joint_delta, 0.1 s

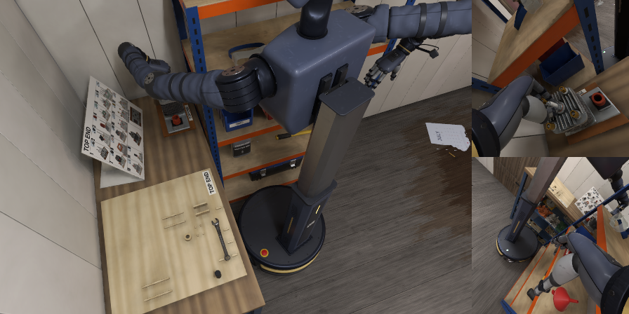R joints 72 143 -118 115 124 -70 -132, 17 -467 242, 0 0 -100, 13 99 0, 96, tips 15 -12 123, 21 106 124, 4 106 125, -13 107 122, -28 104 102. L joints 65 26 -58 34 97 -90 -104, 615 250 205, 0 0 -100, 27 96 0, 2, tips 14 -34 124, 16 -56 126, 7 -45 63, -10 -42 56, -22 -42 51. Torso joints 932. Base. Camera -417 558 1135, 47 -30 -83, -58 -81 -4

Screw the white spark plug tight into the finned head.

R500502500500500500498500t500500500i500500500m500500500r500500500 L497505501510500500506498t502489497i502513496m500501500r500500500l500500500 B500500500
